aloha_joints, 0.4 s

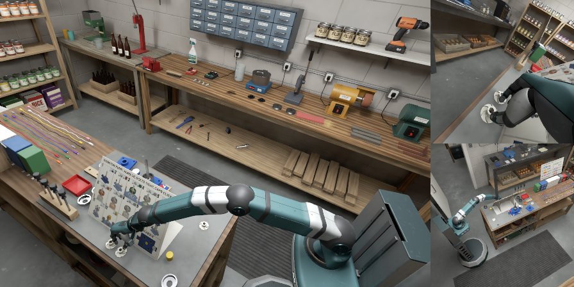R joints -5 69 56 16 20, 823 91 64, 4 21 -98, 98 -20 0, 15, tips 15 25 125, 15 68 125, 6 44 74. Torso joints 670. Base. Camera 414 505 1008, 12 -78 -61, -97 -22 9
[-0.085, 1.209, 0.979, 0.276, 0.356, 0.16, 0.015, 0.025, 0.125, 0.015, 0.068, 0.125, 0.006, 0.044, 0.074, 0.670, 0.000, 0.000, 0.000]

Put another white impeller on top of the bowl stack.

[-0.086, 1.209, 0.983, 0.268, 0.357, 0.16, 0.015, 0.025, 0.125, 0.015, 0.067, 0.125, 0.007, 0.043, 0.074, 0.670, 0.000, 0.000, -0.001]
